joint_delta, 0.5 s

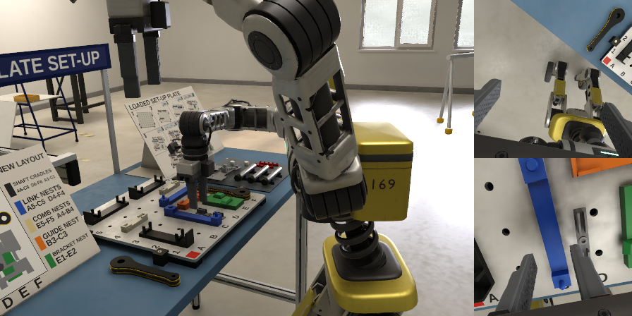R joints 79 51 -75 129 -92 99 -80, 335 -168 945, 0 0 -100, -40 -92 0, 38. L joints -14 147 52 80 -34 114 -143, 334 226 1313, 0 0 -100, 0 -100 0, 110. Torso joints 387. Base. Camera 150 864 1403, 7 -95 -31, -100 -6 -4

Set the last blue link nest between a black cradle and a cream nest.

R448503465496429459491500
